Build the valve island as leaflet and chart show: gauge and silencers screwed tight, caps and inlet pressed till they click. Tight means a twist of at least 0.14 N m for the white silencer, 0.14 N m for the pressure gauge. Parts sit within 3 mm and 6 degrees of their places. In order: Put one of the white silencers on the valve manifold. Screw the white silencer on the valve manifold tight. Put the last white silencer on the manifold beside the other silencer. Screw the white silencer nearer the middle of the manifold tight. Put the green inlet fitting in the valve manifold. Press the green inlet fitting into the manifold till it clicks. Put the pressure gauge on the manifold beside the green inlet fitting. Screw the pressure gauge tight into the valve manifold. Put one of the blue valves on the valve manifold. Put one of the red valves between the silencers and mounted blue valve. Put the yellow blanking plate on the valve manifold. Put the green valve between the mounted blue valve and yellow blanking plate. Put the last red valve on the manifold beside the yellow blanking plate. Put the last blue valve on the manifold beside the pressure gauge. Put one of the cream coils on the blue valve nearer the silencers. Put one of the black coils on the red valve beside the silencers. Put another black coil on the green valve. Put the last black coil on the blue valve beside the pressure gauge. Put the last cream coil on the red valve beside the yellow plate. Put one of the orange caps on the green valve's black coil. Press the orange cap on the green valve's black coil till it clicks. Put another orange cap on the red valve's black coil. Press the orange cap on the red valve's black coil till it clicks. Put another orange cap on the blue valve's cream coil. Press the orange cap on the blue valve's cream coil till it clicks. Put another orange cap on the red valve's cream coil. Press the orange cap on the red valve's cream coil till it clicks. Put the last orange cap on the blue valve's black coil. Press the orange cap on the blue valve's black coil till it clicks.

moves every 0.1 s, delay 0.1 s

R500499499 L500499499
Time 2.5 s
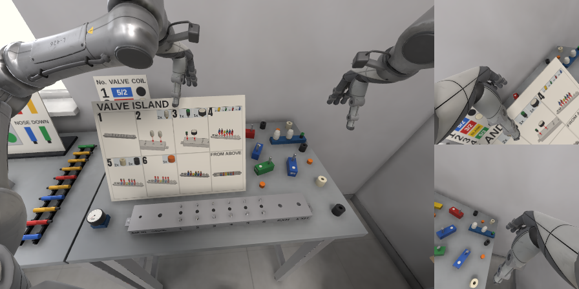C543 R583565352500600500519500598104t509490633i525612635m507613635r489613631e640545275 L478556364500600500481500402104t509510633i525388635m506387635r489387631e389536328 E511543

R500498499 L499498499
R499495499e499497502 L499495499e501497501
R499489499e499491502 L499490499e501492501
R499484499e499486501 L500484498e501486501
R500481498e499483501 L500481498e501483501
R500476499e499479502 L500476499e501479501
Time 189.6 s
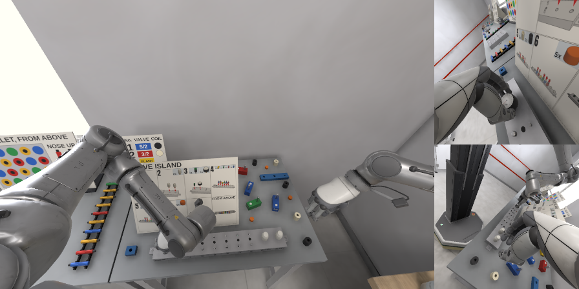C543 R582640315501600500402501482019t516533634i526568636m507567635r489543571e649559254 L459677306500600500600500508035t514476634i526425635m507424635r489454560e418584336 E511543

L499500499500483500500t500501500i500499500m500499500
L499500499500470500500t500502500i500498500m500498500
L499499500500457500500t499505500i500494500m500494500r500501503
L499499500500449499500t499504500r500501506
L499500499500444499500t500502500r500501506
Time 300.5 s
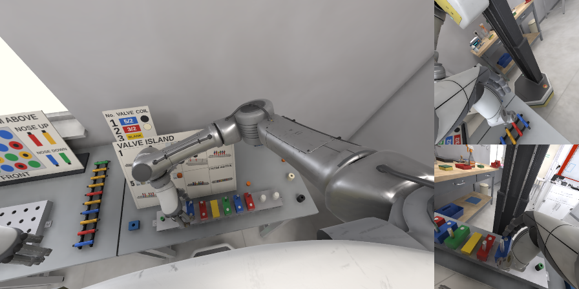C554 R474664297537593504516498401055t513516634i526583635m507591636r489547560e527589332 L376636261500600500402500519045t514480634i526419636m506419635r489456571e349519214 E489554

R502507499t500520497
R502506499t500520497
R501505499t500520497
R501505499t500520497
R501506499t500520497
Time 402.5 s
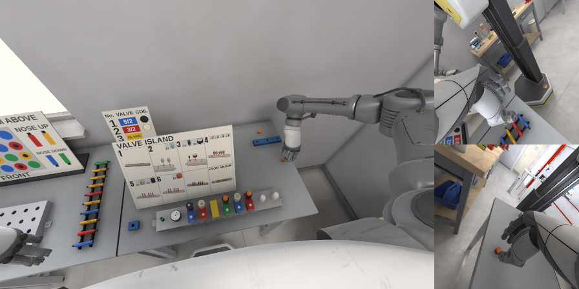C554 R581673360499600500489500401027t515529634i526573636m506572636r489543571e612573323 L375636261500600500402500519045t514480634i526419636m506419635r489456571e348520214 E489554

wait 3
R500499499
hold
R500499499
hold
hold
R499505498
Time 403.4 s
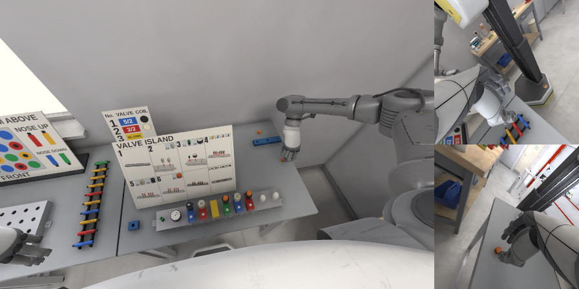C554 R581673360500600500489500401027t515529634i526573636m506572636r489543571e612573323 L375636261500600500402500519045t514480634i526419636m506419635r489456571e348520214 E489554

R498511497
R498517497
R499518498500500499500
R500516499
R501512499500500500500
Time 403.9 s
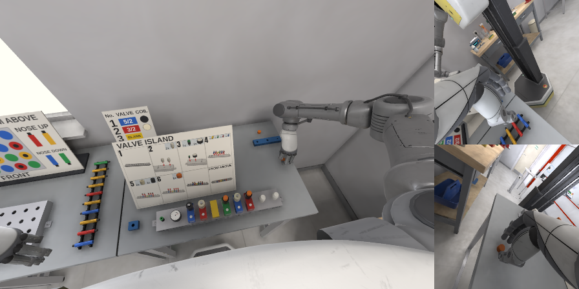C554 R580680359500600500489500401027t515529634i526573636m506572636r489543571e610577323 L375636261500600500402500519045t514480634i526419636m506419635r489456571e348520214 E489554

hold
hold
R500499499
hold
Rt500501500i500497500m500498500
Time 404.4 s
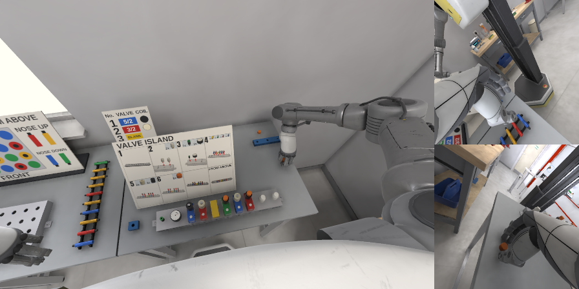C554 R580682359500600500489500401027t515529634i526573636m506572636r489543571e608580323 L375636261500600500402500519045t514480634i526419636m506419635r489456571e348520214 E489554

Rt501504500i500494500m500494500
Ri500494500
Rt501504500i500493499m500494499
Rt501504500i500493499m500494499
Ri500494500m500495500
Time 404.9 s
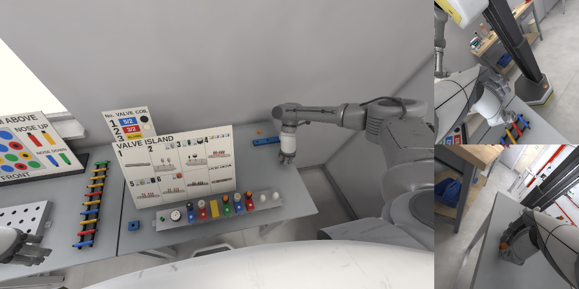C554 R580682359500600500489500401016t516533634i526565635m506566635r489543571e608580323 L375636261500600500402500519045t514480634i526419636m506419635r489456571e348520214 E489554

Rt501504500i500495500m500496500
Rt500499500i500501500m500496500
Rt500502499i499498499m500499499
Rt501508498i499495499m500498499r500500499
R501499499t501513497i499493498m500497498r500500497
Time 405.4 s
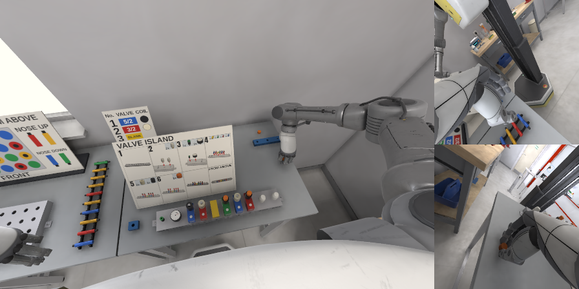C554 R580682359500600500489500401012t516533634i526562636m506561635r489543571e608580323 L375636261500600500402500519045t514480634i526419636m506419635r489456571e348520214 E489554

R501495499t501511497
R500489499t501510497m500496498r500500497
R497479497t501510497i498493498r500500497
R493471493t501510497r500500497
R484465484t501510497r500501497e513476499
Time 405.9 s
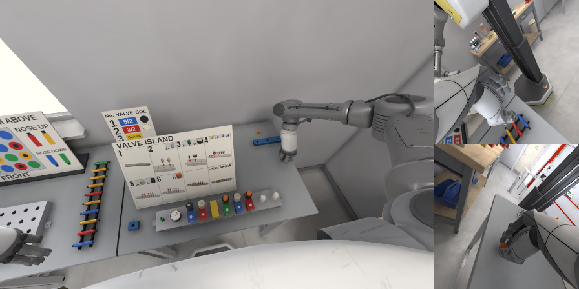C554 R579677358500600500489500401010t516536634i526562636m507561635r489543566e610577323 L375636261500600500402500519045t514480634i526419636m506419635r489456571e348520214 E489554

R474464476t501512497i498492497m500495498r500501497
R466466470t501513496i498491497m500494498r500501497
R463470467t501514496r500501497
R460474466t501514496
R459477465t501514496r500501498
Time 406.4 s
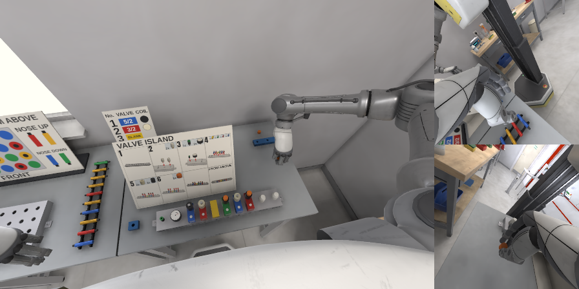C554 R564660346501600501489501401009t516536634i526561636m507561635r489545562e617566321 L375636261500600500402500519045t514480634i526419636m506419635r489456571e348520214 E489554

R458479463t501514496r500502499e494496506
R458481463t501514496e490497509
R457482463t501514496
R457484462t501514496
R456487462t501514496
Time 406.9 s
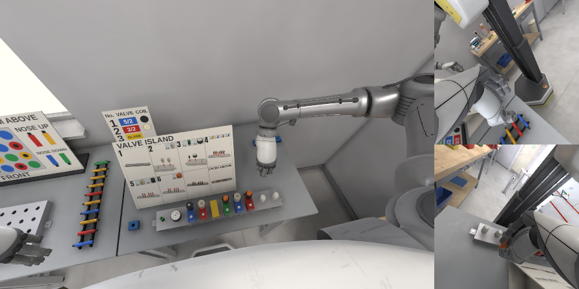C554 R542650328501600501489501401009t516536634i526561636m507561635r489547560e614564324 L375636261500600500402500519045t514480634i526419636m506419635r489456571e348520214 E489554

R457491463t501514496
R460497465t501514496
R466505470t501514496
R476514478t501514496e479518507
R486520486t501514496
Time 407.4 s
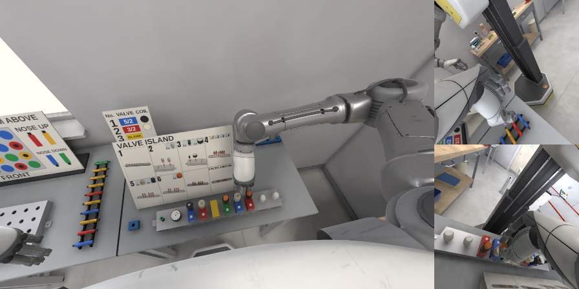C554 R522649311501600500489500401009t516536634i526561636m507561635r489547560e604571330 L375637261500600500402500519045t514480634i526419636m506419635r489456571e348520214 E489554

R494519493t501514496
R499514496t501514496
R501507499t501514496
R501502499t500509497i498493497m500497498
Rt500509497
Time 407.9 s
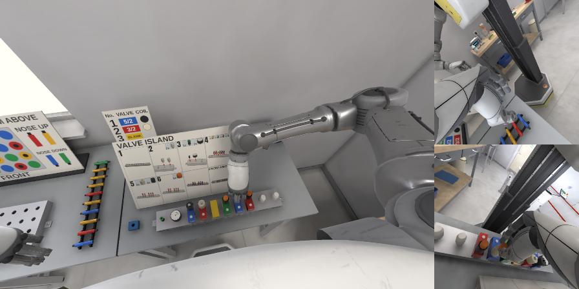C554 R519656309500600500489500401009t516536634i526561636m507561635r489547560e599577330 L375636261500600500402500519045t514480634i526419636m506419635r489456571e348520214 E489554

Rt501510497
Rt501511497m500497499
R500501498t501511497
R499503496t501510497
R499504496t501510497
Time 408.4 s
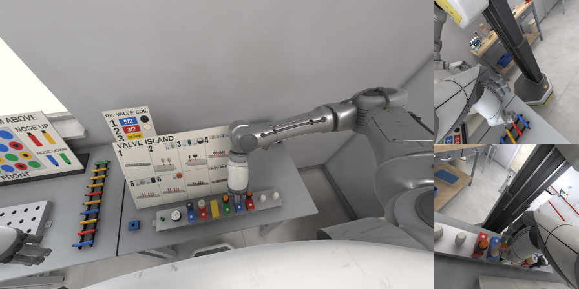C554 R519656309500600500489500401010t516535634i526561636m507561635r489547560e599577330 L375636261500600500402500519045t514480634i526419636m506419635r489456571e348520214 E489554

R500504498t501510497
R501505499t501510497i499493498
R502505500t501510497
R502504500t501510498
R501503499t500510498
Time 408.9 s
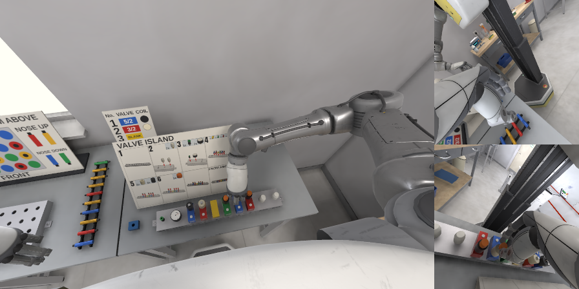C554 R518659308500600500489500401010t516535634i526561636m507561635r489547560e599579330 L375636261500600500402500519045t514480634i526419636m506419635r489456571e348520214 E489554

R501503499t501510498
R501502499t501510497
hold
hold
hold
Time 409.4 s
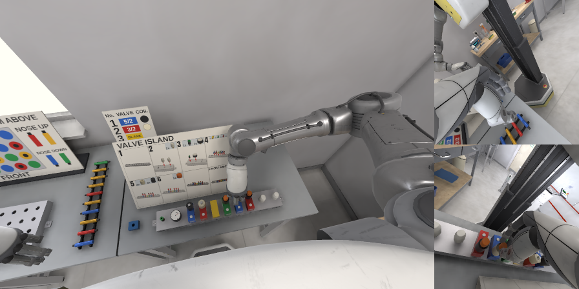C554 R518660308500600500489500401010t516535634i526561636m507561635r489547560e598580330 L375636261500600500402500519045t514480634i526419636m506419635r489456571e348520214 E489554

hold
R502500499
hold
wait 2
Rt500505499i499497499m500498500
R502500499t500501500i500499500m500499500
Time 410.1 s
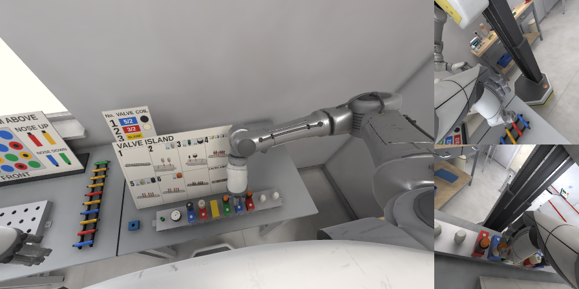C554 R518660308500600500489500401010t516535634i526561636m507561635r489547560e598580330 L375636261500600500402500519045t514480634i526419636m506419635r489456571e348520214 E489554

Rt500499500i500501500m500501500
hold
Rt500499500i500501500m500502500
Ri500501500m500502500
Rt499495500i500506500m500506500
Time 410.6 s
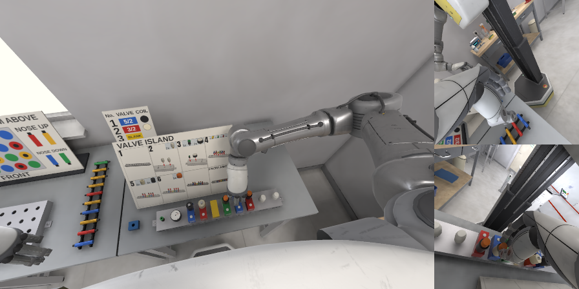C554 R519660308500600500489500401013t516533635i527563636m507563635r489547560e599580330 L375636261500600500402500519045t514480634i526419636m506419635r489456571e348520214 E489554

R501499499t499493499i499510499m500510499r500498505
R501496499t499494500m500508500
R501493500t500498500i499505500r500499506
R500492502501500500500t500501500i500501500r500499506
R499493505502500500500r500499505
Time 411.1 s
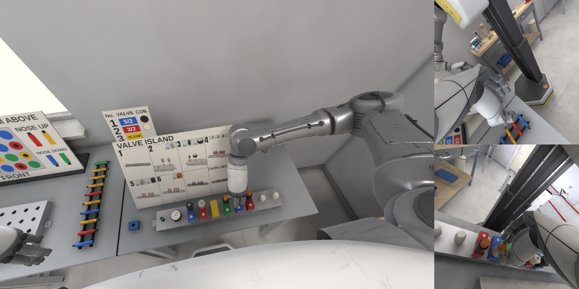C554 R519659308500600500489500401030t515527634i526573635m507572635r489545565e599579330 L375636261500600500402500519045t514480634i526419636m506419635r489456571e348520214 E489554

R498494510504500500500r500499504
R498495513506500500500t500501500r500499502
R499497510505500500500
R500500505503500500500
R501502502
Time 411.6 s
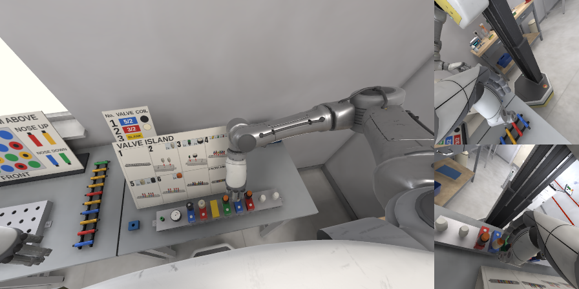C554 R518656313501600506489506401027t515529634i526572635m507573635r489543571e598577331 L375636261500600500402500519045t514480634i526419636m506419635r489456571e348520214 E489554

R501502500
R501503499
R501504499
R501506499
R501508499
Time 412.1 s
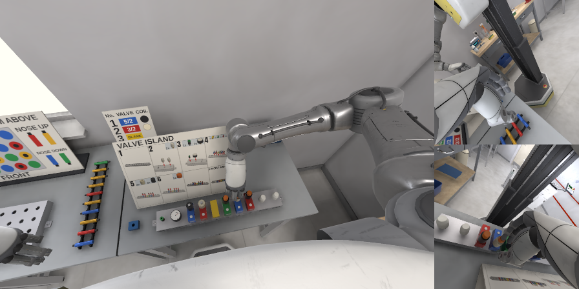C554 R517657314501600507489507401027t515529634i526571635m507573635r489543571e598578331 L375636261500600500402500519045t514480634i526419636m506419635r489456571e348520214 E489554

R501508499i500503501
R501509500
R501509499i500506503
R502508499i500507503
Ri500508503
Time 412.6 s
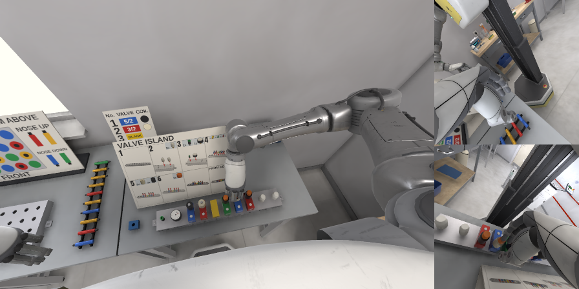C554 R517658314501600506489506401025t515529634i525568633m507573635r489543571e597578332 L375637261500600500402500519045t514480634i526419636m506419635r489456571e348520215 E489554

R503508502i501511503
R502508503i501512504
R501508504i501512504
R500508502i501512504
R500509500i501512503
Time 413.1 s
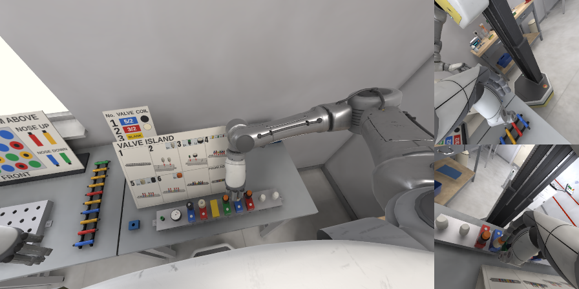C554 R517658314501600506489506401025t515529634i525569634m507573635r489543571e597578332 L375637261500600500402500519045t514480634i526419636m506419635r489456571e348520215 E489554

R500508499i501513503
R502506499
R502501500i501514503
R502496500i501514502
R501490499i501513501
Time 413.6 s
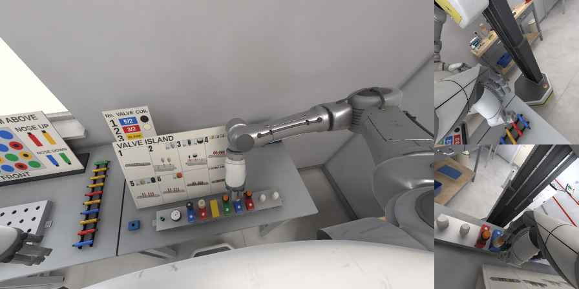C554 R517657314501600506489506401027t515529634i525572636m507573635r489543571e597578332 L375636261500600500402500519045t514480634i526419636m506419635r489456571e348520214 E489554

R502486498i501506500
R502489499i500493499
R501496499i499489498
hold
hold
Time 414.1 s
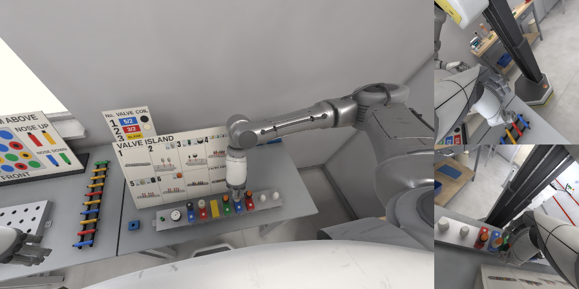C554 R517653314501600507489507401030t515529634i526577637m507573635r489543571e598575332 L375636261500600500402500519045t514480634i526419636m506419635r489456571e348520214 E489554

hold
Ri500499500
R502497499
R502492499
R503484502
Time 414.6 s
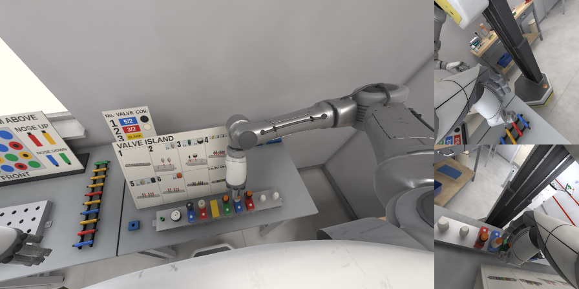C554 R517653314501600507489507401027t515529634i525572635m507573635r489543571e599575332 L375636261500600500402500519045t514480634i526419636m506419635r489456571e348520214 E489554

R506476507500501500500
R513473517500505500500
R521474528500509500500
R528481538499513500500e526472491
R532488545499516500500e525479488
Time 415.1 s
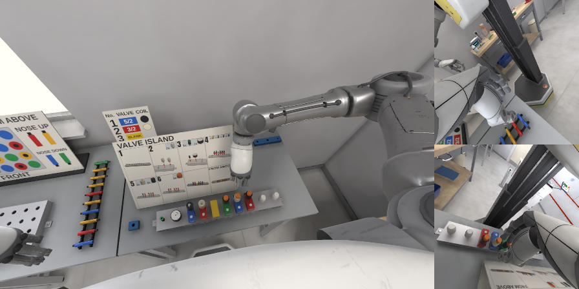C554 R522642321501600508483508402027t515529634i525572635m507573635r489543571e605566331 L375636261500600500402500519045t514480634i526419636m506419635r489456571e348520214 E489554

R534495548499519500500e524486486
R534500548499521500500e520490487
R533502550499523500500
R531502551499524500500
R527502552500525500500
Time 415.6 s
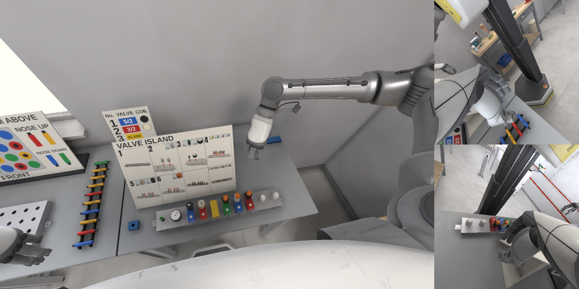C554 R538639345502600504451505413027t515529634i525572635m507573635r489543571e616558324 L375636261500600500402500519045t514480634i526419636m506419635r489456571e348520214 E489554

R524502554500526501500
R521503555500526501500e495502504
R518503556500526501500
R515505556500526500500
R513510556501526500500
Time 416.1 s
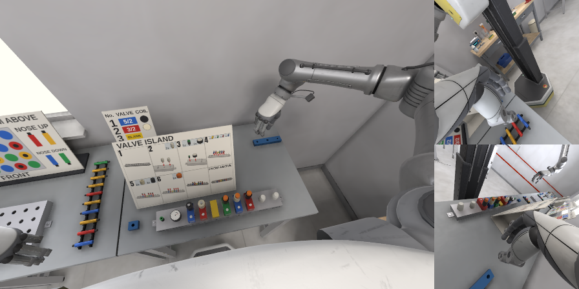C554 R550641373502600501417502444027t515529634i525572635m507573635r489543571e616559324 L375636261500600500402500519045t514480634i526419636m506419635r489456571e348520214 E489554

R512520552501525500500
R511529548501524501500
R509539539501523501500e472526511
R506547528501521500500e472528508
R504548517502519500500e478528504
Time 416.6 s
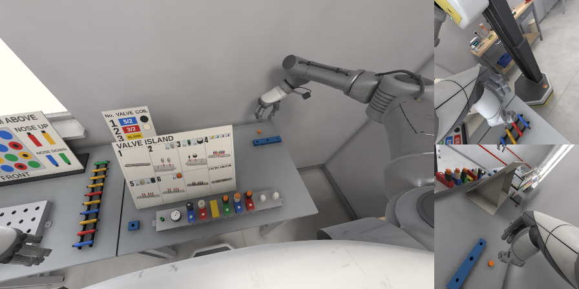C554 R557652398500600499401500484027t515529634i525572635m507573635r489543571e605569330 L375636261500600500402500519045t514480634i526419636m506419635r489456571e348519214 E489554

R501544508502516500500
R501533502502512500500
R499522499501508500500
R499512499
hold
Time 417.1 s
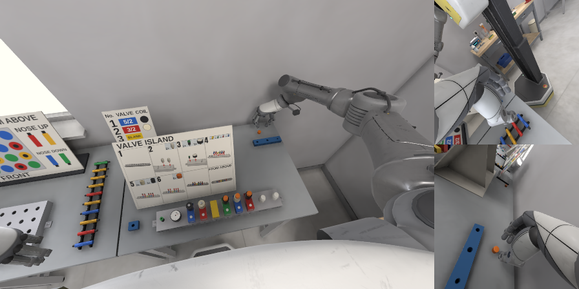C554 R558672404500600499401500510027t515529634i525572635m507573635r489543571e598580330 L375637261500600500402500519045t514480634i526419636m506419635r489456571e348520214 E489554

hold
hold
R501499498
hold
R501500498
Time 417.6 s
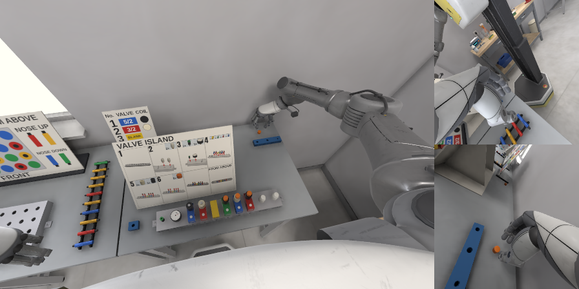C554 R558673404500600499401500511027t515529634i525572635m507573635r489543571e597581330 L375637261500600500402500519045t514480634i526419636m506419635r489456571e348520214 E489554

R499505497
R498510496501500500500
R498516496
R499519497
R500517498
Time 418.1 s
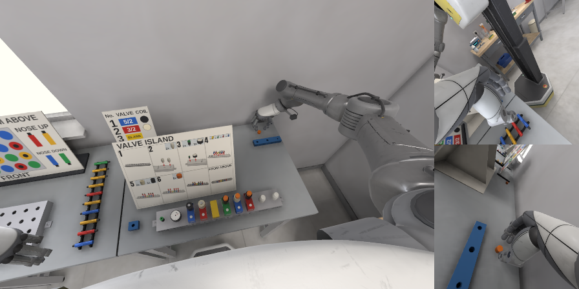C554 R557677403500600500401500511027t515529634i525572635m507573635r489543571e596584329 L375637261500600500402500519045t514480634i526419636m506419635r489456571e348520214 E489554

R501511498
R500505498
R500501498
hold
hold
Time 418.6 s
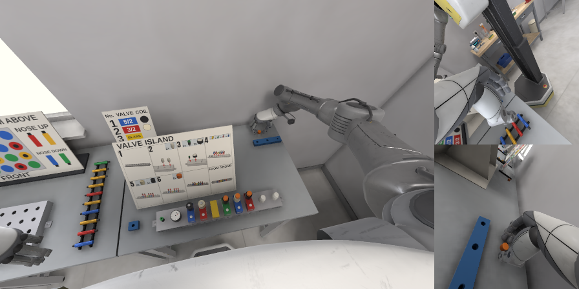C554 R557683403500600500401500511027t515529634i525572635m507573635r489543571e591588329 L375637261500600500402500519045t514480634i526419636m506419635r489456571e348520214 E489554

hold
hold
hold
R500498499
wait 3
Rt501503500i500497500m500496500
Rt501505500i500495500m500495500
Rm500495500
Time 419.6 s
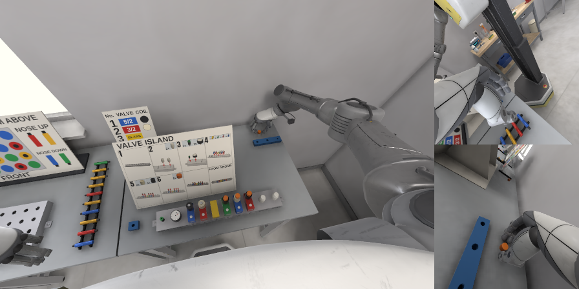C554 R557683403500600500401500511026t515529634i525572635m507572635r489543571e591588329 L375637261500600500402500519045t514480634i526419636m506419635r489456571e348520214 E489554

Rt501504500i500495500m500495500
Rt501504500i500495500m500495500
Ri500495500m500494500
Rt500499500i500495500m500499500
Ri500495500
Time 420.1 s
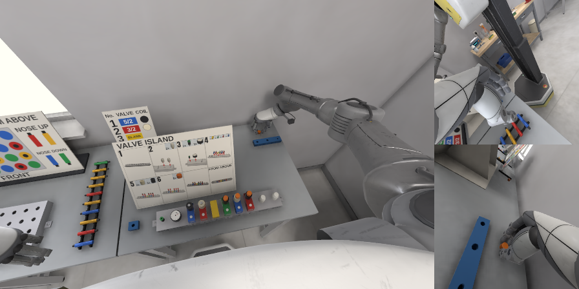C554 R557683403500600500401500511013t516535634i525564636m507565636r489543571e591588329 L375637261500600500402500519045t514480634i526419636m506419635r489456571e348520214 E489554

Ri500494500
Rt501505499i500499499m499497499
R501494499t501510497i499498498m499495498r500500498
R501488498500499500500t501510498i499499499r500500497
R501477496500494500500t501509498i499497499r500500497e510485503
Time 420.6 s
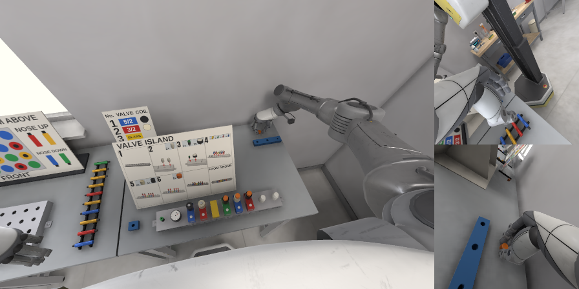C554 R557682403500600500401500511011t516535634i526561635m507563635r489543571e592587329 L375637261500600500402500519045t514480634i526419636m506419635r489456571e348520214 E489554

R501468492500489500500t501509498i499496499m500495498r500500497e514479503
R500462481500485500500t501510497i499494498m500494498r500500497e523476499
R500463469500481500500t501512497r500500497e530476491
R501469455500478501500t501513496i499494498m500493497r500501497e533477488
R500477447499476501500t501514496m500492497r500501497
